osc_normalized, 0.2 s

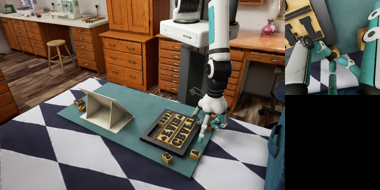R 307 457 32, 0 0 -100, -70 71 0, 22, tips 0 -19 133, 107 -35 135, 11 16 132, -11 15 133, -107 -35 134. Base. Camera 847 866 567, -42 -74 -52, -86 51 -4

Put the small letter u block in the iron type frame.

[0.024, -0.016, 0.116, -0.003, 0.001, 0.049, 0.91, 0.000, 0.000, 0.000, -0.008, -0.002, 0.006, 0.000, 0.000, 0.000, 0.000, 0.000, 0.000, 0.019, 0.007, 0.015, 0.000, 0.000, 0.000]
